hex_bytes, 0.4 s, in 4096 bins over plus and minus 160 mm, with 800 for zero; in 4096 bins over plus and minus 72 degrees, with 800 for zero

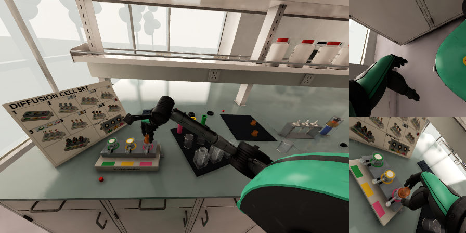R -100 369 391, -5 100 -2, -51 0 86, 34, tips 14 23 124, 24 72 125, 6 72 125, -10 41 61, -22 40 56. L -311 925 -182, -7 98 -20, 47 -14 -87, 96, tips 15 12 123, 21 -106 124, 4 -106 125, -13 -107 122, -28 -104 102. Base. Head -32 28. Camera 1343, 3 54 84, 100 -5 0

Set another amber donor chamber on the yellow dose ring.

80C8046C8800800800A338008008008008008008008008008008028327FC80280E800800800800800800000800800800800800800800800800800800800800800800800800800800800
